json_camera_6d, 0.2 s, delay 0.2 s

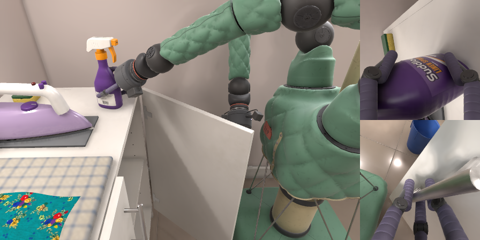R 198 115 822, -7 95 -30, -55 -28 -79, 19. L -233 -102 801, -75 25 61, 66 38 65, 71. Camera 1223, -1 -83 -56
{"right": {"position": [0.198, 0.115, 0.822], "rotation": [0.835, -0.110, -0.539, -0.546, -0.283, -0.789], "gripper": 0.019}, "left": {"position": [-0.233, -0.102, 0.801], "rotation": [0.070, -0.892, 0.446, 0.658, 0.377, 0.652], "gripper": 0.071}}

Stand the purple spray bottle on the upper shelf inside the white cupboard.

{"right": {"position": [0.198, 0.114, 0.821], "rotation": [0.832, -0.116, -0.543, -0.552, -0.280, -0.786], "gripper": 0.000}, "left": {"position": [-0.233, -0.131, 0.781], "rotation": [0.071, -0.893, 0.445, 0.657, 0.377, 0.653], "gripper": 0.062}}
